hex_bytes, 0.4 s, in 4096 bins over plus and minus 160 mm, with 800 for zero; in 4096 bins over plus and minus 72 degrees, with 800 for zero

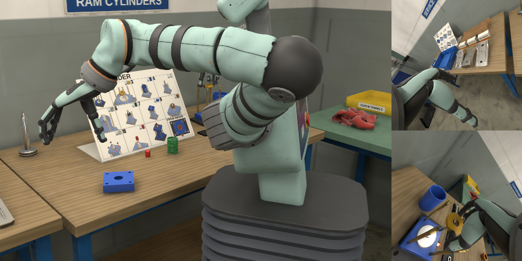R 63 419 1780, 8 100 1, 90 -7 44, 23, tips 13 15 91, 14 63 91, 5 38 52. L -220 267 720, 0 100 0, 100 0 3, 81, tips 13 10 103, 18 -89 104, 3 -90 105. Base. Camera 576, 0 33 94, 100 -1 0

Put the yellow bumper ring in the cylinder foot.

8147CCB07800800800E58800800800800800800800800800800800800800800800000800800800800800800800800800800800800
